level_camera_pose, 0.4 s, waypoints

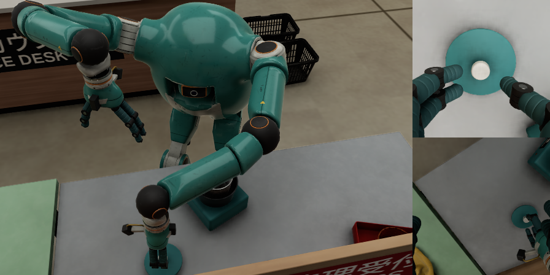R -230 666 632, 0 100 0, 96 0 -27, 126, tips 0 -75 146, 12 74 147, -12 74 147. L -114 918 432, 0 100 0, 2 0 100, 39, tips 0 29 146, 12 -27 147, -12 -27 147. Base. Camera 1696, 0 74 67, 100 0 0
R443667408500600500596500473126t500500500i500500500m500500500 L472730358500600500502500600039t500500500i500500500m500500500 B500500500

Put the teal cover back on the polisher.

L471738358499600500502500600016t500489500i500510500m500510500
